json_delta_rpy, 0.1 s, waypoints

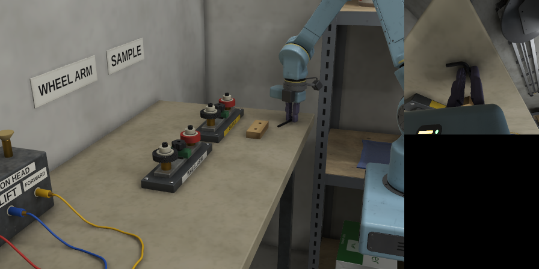R 402 -244 863, 0 -1 -100, -91 41 -1, 12. Camera 190 1119 1337, 33 -87 -36, -94 -34 -3

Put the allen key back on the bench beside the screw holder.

{"arm": {"position": {"x": 0.4, "y": 0.7, "z": 0.1}, "rotation": {"roll": -0.5, "pitch": -0.5, "yaw": 0.0}, "grip": 0.24}}
